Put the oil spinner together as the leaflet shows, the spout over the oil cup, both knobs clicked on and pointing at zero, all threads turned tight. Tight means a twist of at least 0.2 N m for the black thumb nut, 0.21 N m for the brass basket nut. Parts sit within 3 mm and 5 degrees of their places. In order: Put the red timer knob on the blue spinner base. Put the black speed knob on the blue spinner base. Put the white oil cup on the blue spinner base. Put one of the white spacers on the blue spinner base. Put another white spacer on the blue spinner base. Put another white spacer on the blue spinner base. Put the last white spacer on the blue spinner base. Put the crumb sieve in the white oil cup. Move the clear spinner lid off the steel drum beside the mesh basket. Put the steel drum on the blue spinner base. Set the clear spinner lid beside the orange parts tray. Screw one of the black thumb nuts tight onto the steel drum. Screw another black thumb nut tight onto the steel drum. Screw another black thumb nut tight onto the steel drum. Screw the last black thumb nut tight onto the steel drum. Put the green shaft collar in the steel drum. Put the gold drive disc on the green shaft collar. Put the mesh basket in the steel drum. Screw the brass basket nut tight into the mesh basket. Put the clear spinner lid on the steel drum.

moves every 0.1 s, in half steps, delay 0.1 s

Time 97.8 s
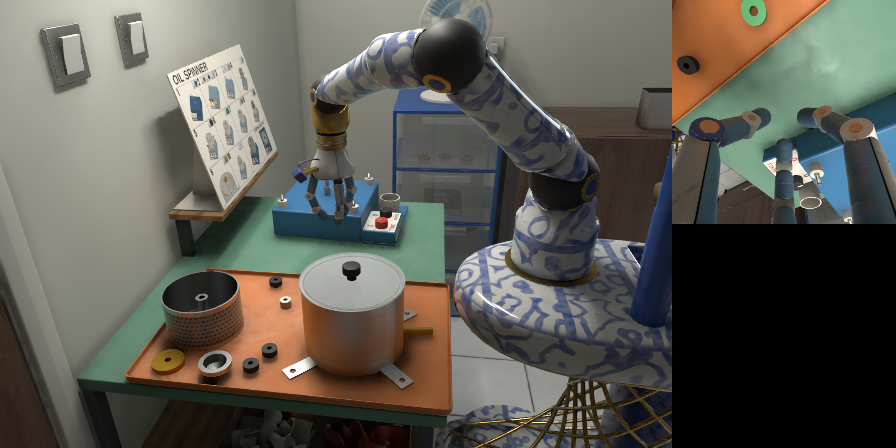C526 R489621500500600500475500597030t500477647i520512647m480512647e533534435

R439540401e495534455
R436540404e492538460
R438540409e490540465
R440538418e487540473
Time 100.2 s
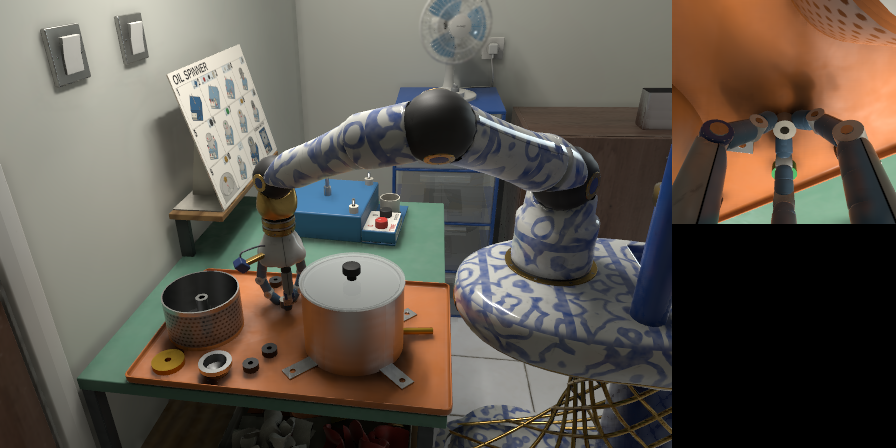C526 R467645467500600500475500597015t500484646i515508646m487507646e527551423

R499478510
R500472534e495492515
R500468559e487492529
R498462585e479490546
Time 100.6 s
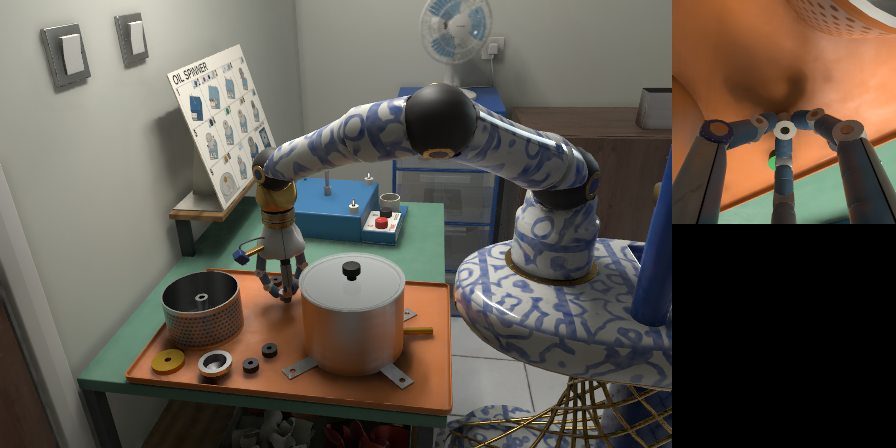C526 R467640472500600500475500597015t500485646i515508646m487507646e526549426

R497456604
R496454612
R498454615
R500454615e474498576
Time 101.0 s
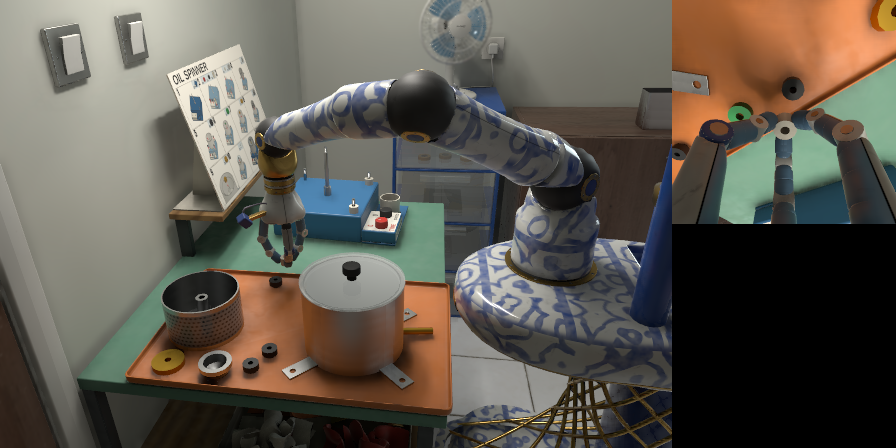C526 R466631494500600500475500597015t500485646i515508646m487507646e521546441

R500454615e476502578
R498456615e480504584
R497456616e482506591
R497456616e485512596
